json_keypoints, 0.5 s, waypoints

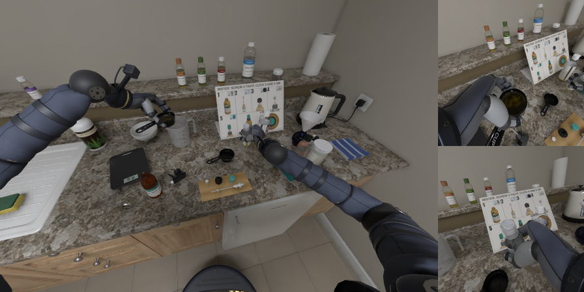R 637 -135 1074, 53 58 -62, 84 -47 27, 10, tips 15 33 124, 23 56 125, 6 60 125, -10 42 58, -21 40 53. L 593 171 1209, -1 -50 -87, -100 2 0, 59, tips 15 -9 124, 24 -84 126, 6 -82 125, -10 -42 58, -22 -40 53. Base. Head -3 45. Camera 131 -4 1516, 71 -4 -71, -5 -100 0
{"right": {"points": [574.2, -204.6, 1149.2, 624.7, -128.2, 1070.4, 649.8, -142.3, 1078.5], "thumb": [15.1, 32.8, 124.0], "index": [23.4, 55.8, 125.0], "middle": [6.2, 59.6, 125.2], "ring": [-9.8, 42.3, 58.0], "little": [-21.3, 40.4, 53.3]}, "left": {"points": [594.6, 230.8, 1313.1, 553.4, 171.5, 1209.5, 632.4, 169.8, 1209.2], "thumb": [15.1, -9.1, 124.2], "index": [23.6, -83.8, 125.6], "middle": [6.2, -82.4, 125.3], "ring": [-9.8, -41.7, 58.3], "little": [-21.5, -40.4, 52.9]}, "base": [0.0, 0.0, 0.000], "head": [-0.050, 0.784]}

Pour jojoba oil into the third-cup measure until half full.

{"right": {"points": [604.5, -269.5, 1083.7, 645.5, -176.8, 1018.6, 663.3, -186.0, 1019.8], "thumb": [15.7, 36.0, 123.7], "index": [23.6, 54.4, 125.0], "middle": [5.9, 57.4, 124.0], "ring": [-10.0, 41.9, 57.9], "little": [-20.9, 40.4, 53.5]}, "left": {"points": [597.5, 261.4, 1326.6, 567.6, 200.0, 1222.9, 631.1, 202.4, 1222.7], "thumb": [15.3, -16.2, 124.1], "index": [23.0, -80.2, 125.5], "middle": [6.3, -79.1, 125.0], "ring": [-9.9, -42.0, 57.4], "little": [-21.3, -40.4, 53.0]}}
